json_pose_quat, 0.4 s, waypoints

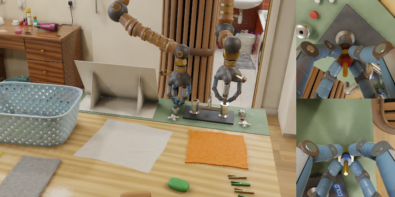R 442 85 25, 0 0 -100, -64 77 0, 24, tips 0 -20 178, 20 -1 179, 0 24 179, -23 0 179. L 505 340 113, 0 0 -100, 100 2 0, 22, tips 0 20 178, 22 0 178, 0 -21 179, -22 0 178. Base. Camera 2168 461 899, -85 -27 -44, -32 95 2
{"right": {"position": [0.442, 0.085, 0.025], "rotation": [0.001, 0.339, -0.941, 0.000], "gripper": 0.024, "thumb": [0.000, -0.020, 0.178], "index": [0.020, -0.001, 0.179], "middle": [0.000, 0.024, 0.179], "ring": [-0.023, 0.000, 0.179]}, "left": {"position": [0.505, 0.340, 0.113], "rotation": [0.002, 0.702, 0.712, 0.001], "gripper": 0.022, "thumb": [0.000, 0.020, 0.178], "index": [0.022, 0.000, 0.178], "middle": [0.000, -0.021, 0.179], "ring": [-0.022, 0.000, 0.178]}, "base": [0.000, 0.000, 0.000]}

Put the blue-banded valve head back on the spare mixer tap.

{"right": {"position": [0.443, 0.086, 0.025], "rotation": [0.000, 0.335, -0.942, -0.001], "gripper": 0.009, "thumb": [0.000, -0.008, 0.172], "index": [0.003, 0.000, 0.168], "middle": [0.000, 0.004, 0.168], "ring": [-0.004, 0.000, 0.168]}, "left": {"position": [0.505, 0.340, 0.102], "rotation": [-0.001, 0.702, 0.712, -0.003], "gripper": 0.007, "thumb": [0.000, 0.005, 0.169], "index": [-0.001, 0.000, 0.165], "middle": [-0.007, 0.004, 0.164], "ring": [0.004, -0.005, 0.162]}}
